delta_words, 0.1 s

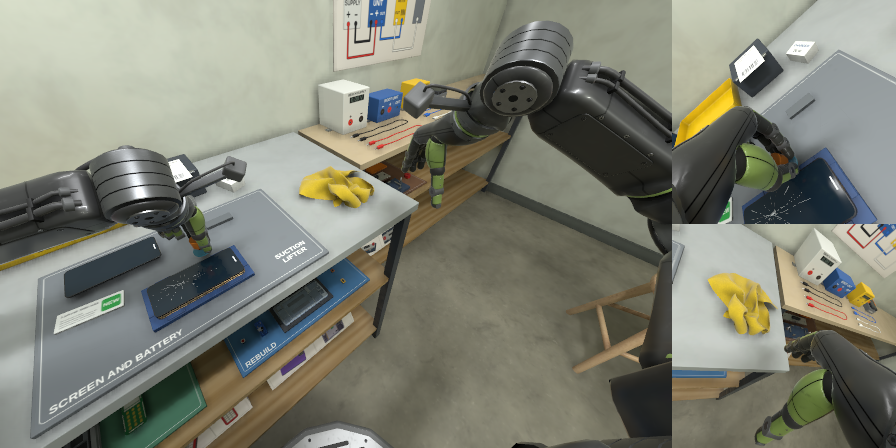R 156 253 390, 0 100 0, -19 0 98, 96, tips 15 -12 123, 21 106 124, 4 106 125, -13 107 122, -28 104 102. L -248 340 321, 3 100 4, 57 2 -82, 6, tips 16 -35 125, 20 -52 122, 3 -59 122, -10 -41 62, -21 -39 57. Base. Camera 1197, 0 68 74, 100 0 0

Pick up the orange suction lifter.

R right 0 tipaway 0 L left 10 near 30 tipnear 1 ccw 15 close 6t498486495i500502499m501510496r500500500l500500500 B500500500
